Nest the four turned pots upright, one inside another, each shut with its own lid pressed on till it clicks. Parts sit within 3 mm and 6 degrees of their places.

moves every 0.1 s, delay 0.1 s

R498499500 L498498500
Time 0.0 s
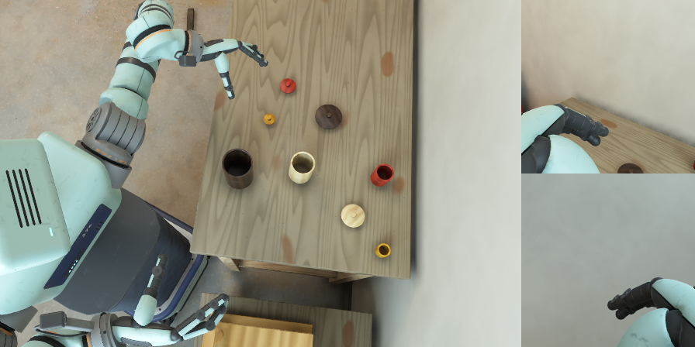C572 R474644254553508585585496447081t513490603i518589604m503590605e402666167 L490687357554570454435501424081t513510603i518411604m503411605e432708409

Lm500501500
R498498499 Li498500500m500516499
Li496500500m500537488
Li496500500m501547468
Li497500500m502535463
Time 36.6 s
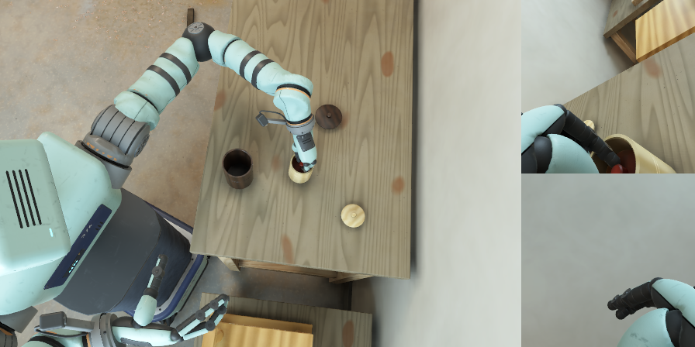C572 R474644254553508585585496447081t513490603i518589604m503590605e402666167 L522741329500600497454503589004t513472604i513449605m505463554e459715398

L501477498499499501500t501508501i500494500m500500502
L506477495498498503500t500506500i500494500m500500503
L515483489496495506500m500500503
L528490481493492509500m500500505
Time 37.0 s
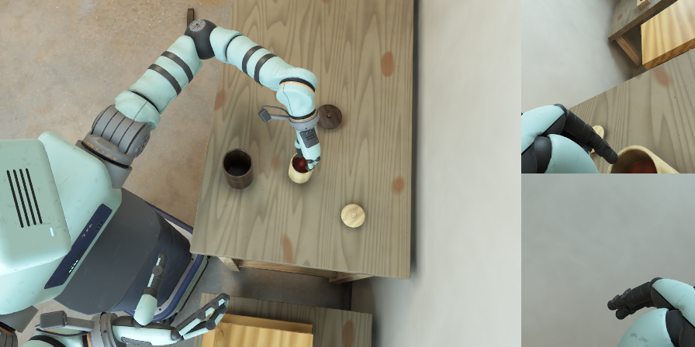C572 R474644254553508585585496447081t513490603i518589604m503590605e402666167 L524734329497600495453503588014t513479605i513442606m505463555e462711397

L536498476492490510500m500500505e534500474
L539504475491489511500m500500502e535513469
L539509474491489512500m500500502
L537513473491489511500m500500502
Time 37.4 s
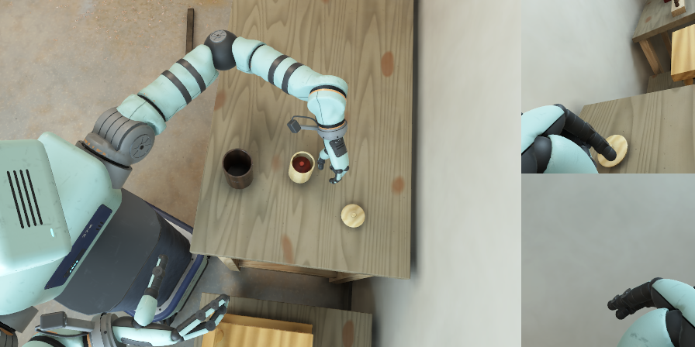C572 R474644254553508584585496447081t513490603i518589604m503590605e402666167 L541734318481596480439504579017t513481605i513440606m505463560e479712383

L534518473491489511500
L531523475492490511500
L525524480493491509500
L516520486495493506500
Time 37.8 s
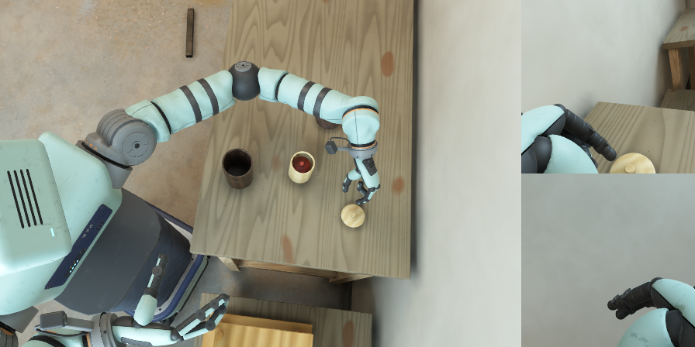C572 R474644254553508584585496447081t513490603i518589604m503590605e402666167 L554741308469589466428501570017t513481605i513440606m505464562e487718371

L508513492497495504500
hold
hold
L498498499
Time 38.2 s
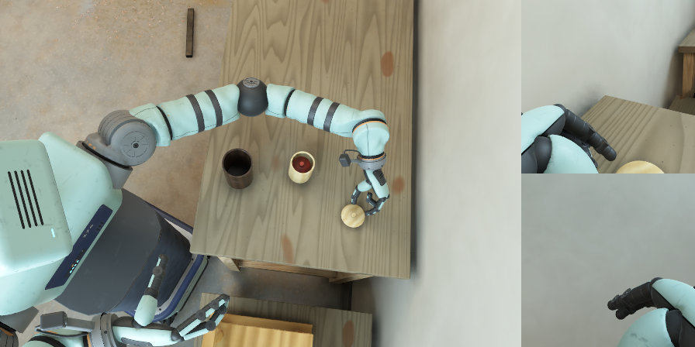C572 R474644254553508585585496447081t513490603i518589604m503590605e402666167 L559747304465585459423500564017t513481605i513440606m505463562e490722365

hold
hold
L497504497t500497500i500504500
L494509495i500504499
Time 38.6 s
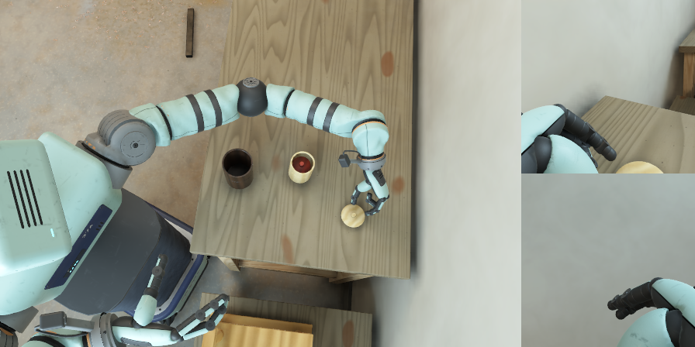C572 R474644254553508585585496447081t513490603i518589604m503590605e402666167 L559747303466585459423500564017t513481605i513440606m505463562e490722365

L493511494t501492498i501508498m500500499
L493510494t500496500i500505500m500500501
L494508495t500497500m500500501
L495506496t500499501i500502501
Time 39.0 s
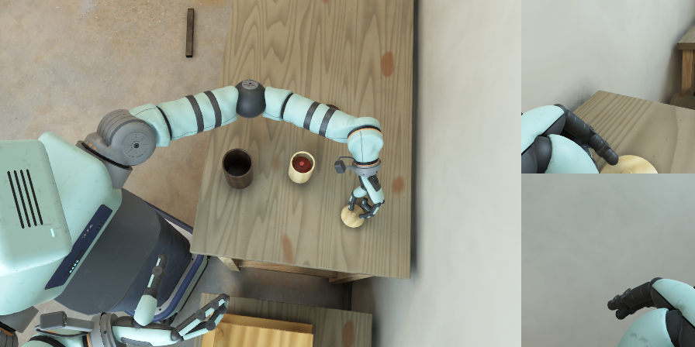C572 R474644254553508585585496447081t513490603i518589604m503590605e402666167 L557752301466585459423500564007t513475604i513447605m506464562e489725365

L497503497t499497500i500505500
Lt500496500i501506500
Lt500495500i501506500
Lt499497500i500501500
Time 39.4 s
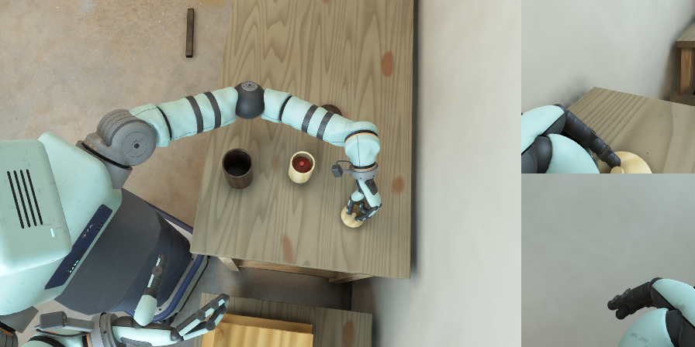C572 R474644254553508585585496447081t513490603i518589604m503590605e402666167 L556754300466585459423500564004t513473605i513450606m506464563e488726365

Lt500496499i501505498m500500499
Lt500492497i501509496m500500497
Lt501489496i502512495
L499497500i502511496m500500497
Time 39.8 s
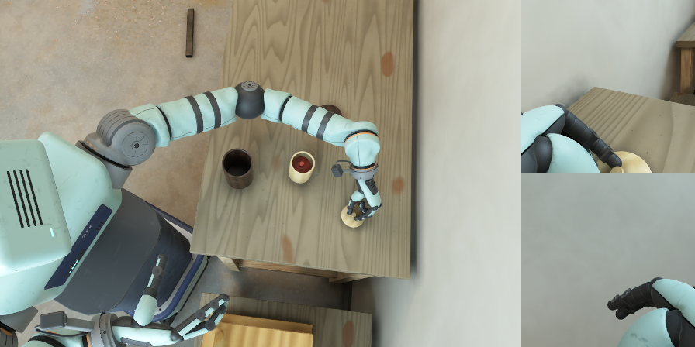C572 R474644254553508585585496447081t513490603i518589604m503590605e402666167 L556754300466585459423500564002t513472605i513452605m506463562e488726365

L499489500i501506498m500500497
L498482500t500495498
L498480500t499501502i499498502m500500504
L498482499t499500502i499499502
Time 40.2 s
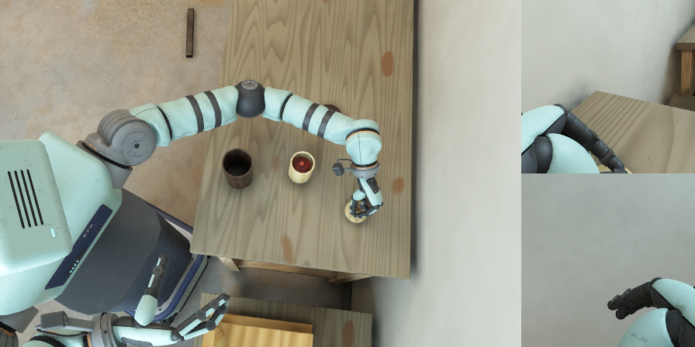C572 R474644254553508585585496447081t513490603i518589604m503590605e402666167 L556751300466585459423500564000t514467603i514458603m506463558e489725366

L498488499t500499501i500501501
Lt500495500
Lt500495499i501505499
Lt501491497i502509497m500500498
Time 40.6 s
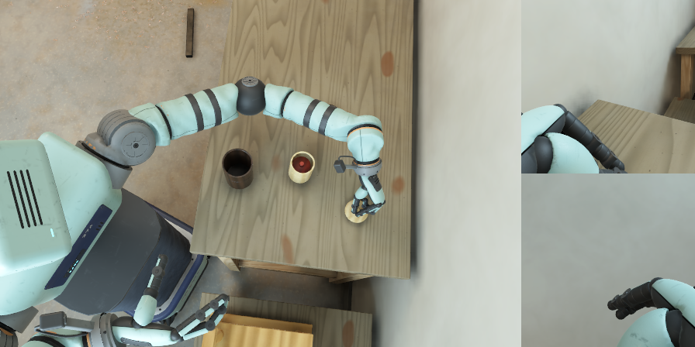C572 R474644254553508585585496447081t513490603i518589604m503590605e402666167 L556746300466585460423500564000t513466605i514457606m506463563e489722366

Lt500495498i501506498m500500497
L499498500
L503499505t500498499i499501499m500500499
L508499512t500507500i499491501m500500501
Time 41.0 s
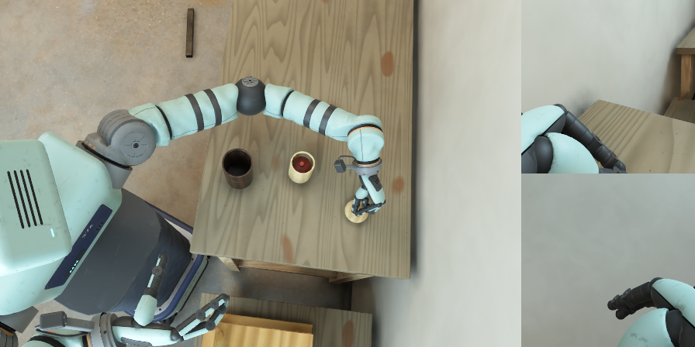C572 R474644254553508585585496447081t513490603i518589604m503590605e402666167 L557747300466585459423500564000t512467605i514459605m506463560e489722366

L511500515t500513500i498481502m500500502
L511501514t500513499i499483500m500500502
L506500509t500509500i499487499
hold
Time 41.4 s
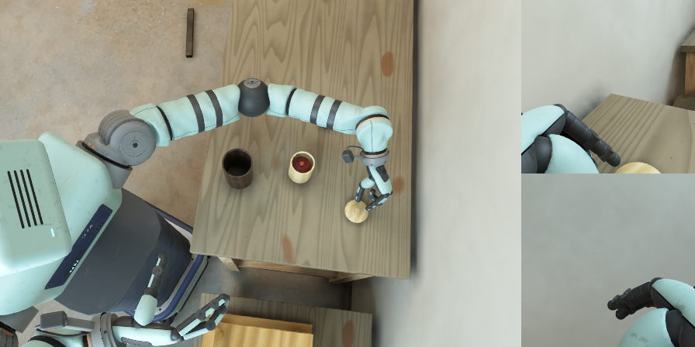C572 R474644254553508585585496447081t513490603i518589604m503590605e402666167 L561748306466585459423500564012t512478604i513445607m506463562e491721364

hold
hold
L496504497t501496500i500502500
L494509494t500495499
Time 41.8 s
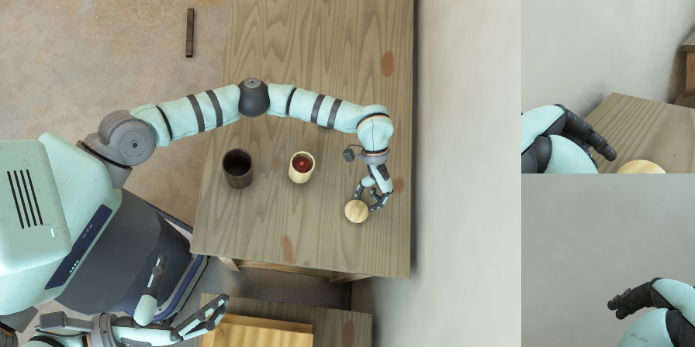C572 R474644254553508585585496447081t513490603i518589604m503590605e402666167 L562748307466585459423500564017t512481605i513440605m506463562e491720364

L493511493t501491498i501507498m500500499
L493510494t500495500i500505500m500500501
L494508495m500500501
L495506496i500502501
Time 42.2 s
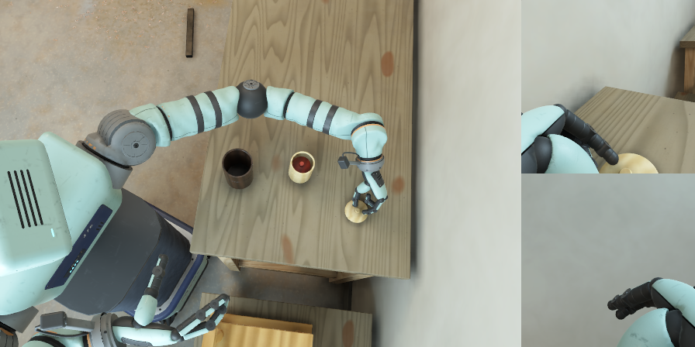C572 R474644254553508585585496447081t513490603i518589604m503590605e402666167 L559753304466585459423500564007t513474604i513446605m506463562e490724364

L497502497t500497500i500504500
Lt500496500i500505500
Lt500495500i501505500
Lt500499500i500502500
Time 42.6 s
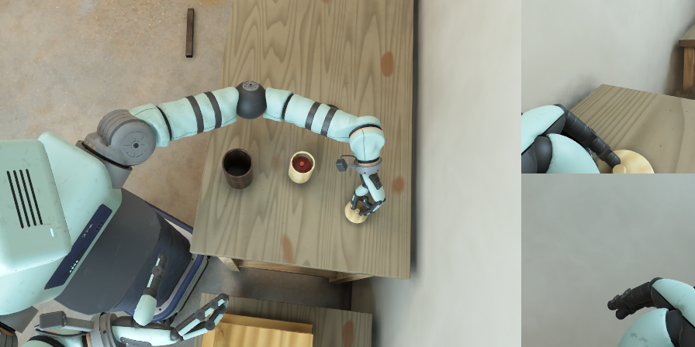C572 R474644254553508585585496447081t513490603i518589604m503590605e402666167 L559754303466585459423500564004t513472605i513449606m506463563e489725364

Lt500496498i501505498m500500499
Lt500492497i501509497m500500497
Li501508497
Lt500494498i501506498m500500497
Lt500493498m500500497
L498497500t500496499i501504499
L498490500m500500497
L499482500m500500499
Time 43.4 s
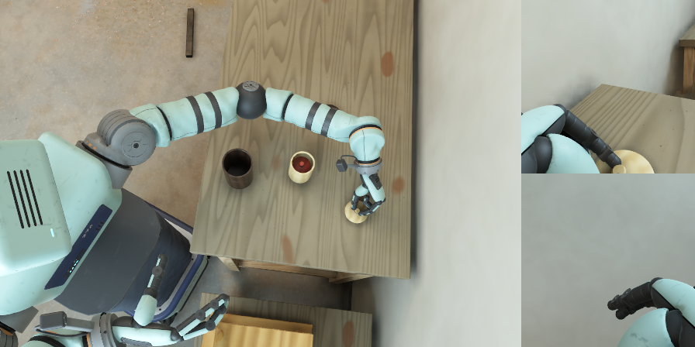C572 R474644254553508585585496447081t513490603i518589604m503590605e402666167 L559754303466585459423500564003t513472604i513450605m506463558e489724365

L499480499
L498482499
L498488500
hold
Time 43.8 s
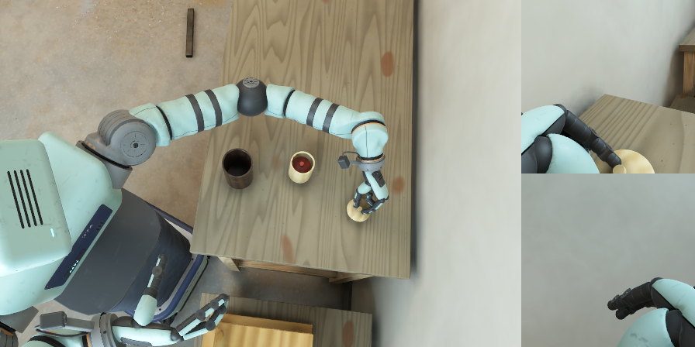C572 R474644254553508585585496447081t513490603i518589604m503590605e402666167 L559747303466585460423500564003t513472604i514450606m506463557e490721365

hold
hold
L494489505500501500500
L489479511500503500500
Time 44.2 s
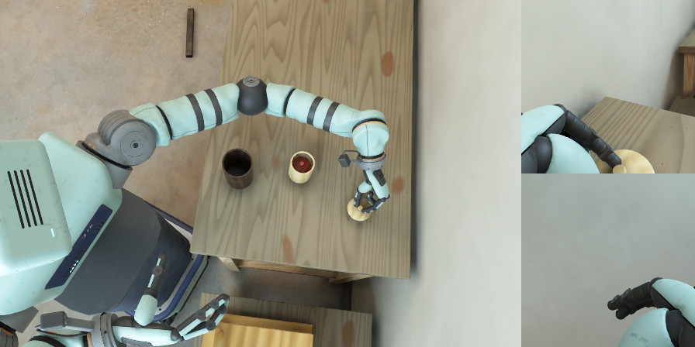C572 R474644254553508585585496447081t513490603i518589604m503590605e402666167 L558745304465585460424500565003t513472604i514450606m506463557e490720366

L482473521500505499500
L475470530499506500500
L471470536500507500500
L468473537500507500500t501494499i501505499
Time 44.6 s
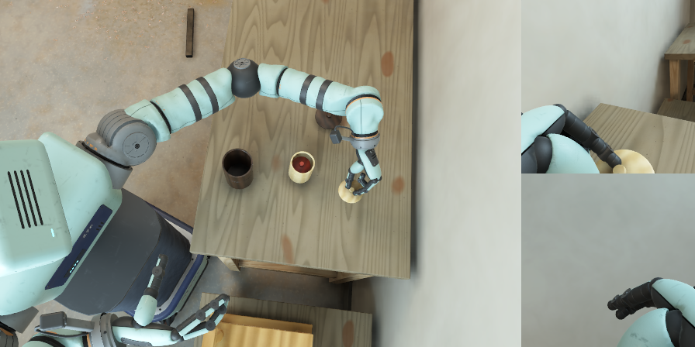C572 R474644254553508585585496447081t513490603i518589604m503590605e402666167 L550735314463585462428501570003t513472604i514450606m506463557e486715374

L466479537500507501500i501506498m500500499e477486528
L466484535500507501500t501493498i501507497m500500498
L472491527500506501500t501492498i501508497
L479498518500504501500m500500498
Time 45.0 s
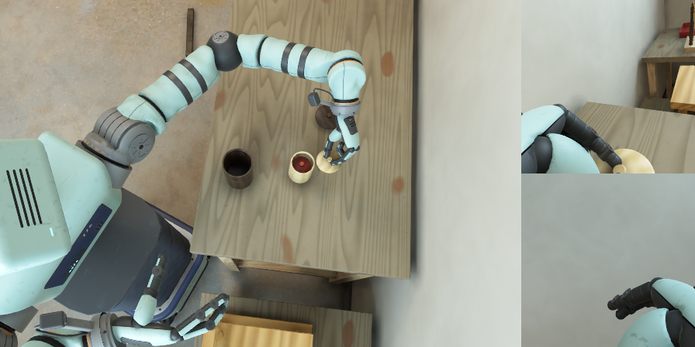C572 R474644254553508585585496447081t513490603i518589604m503590605e402666167 L537727330460585465435501576002t513471605i514451605m506463556e475708387

L488500509m500499498
L495499502500501500500t501493498i500507498
Lt501496499i500504499
Lm500501502
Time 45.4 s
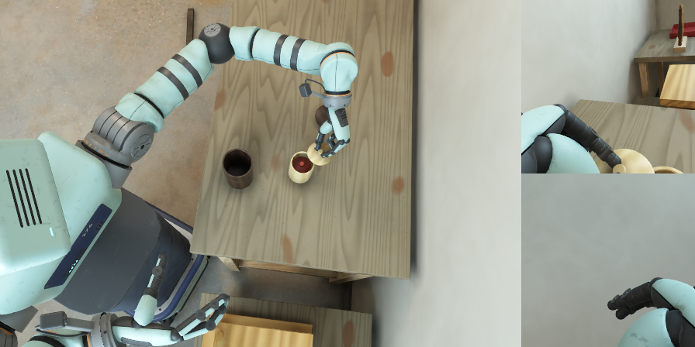C572 R474644254553508585585496447081t513490603i518589604m503590605e402666167 L533728333459585466437501578003t513471605i513450605m506462554e470707391

hold
Lm500501503
L498499501
hold
hold
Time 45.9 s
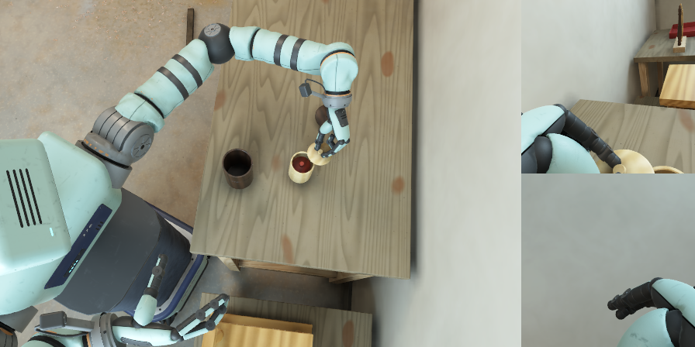C572 R474644254553508585585496447081t513490603i518589604m503590605e402666167 L533728333459585466437501578002t513471605i513450605m506463556e470707391

L497498500
hold
hold
L491500497
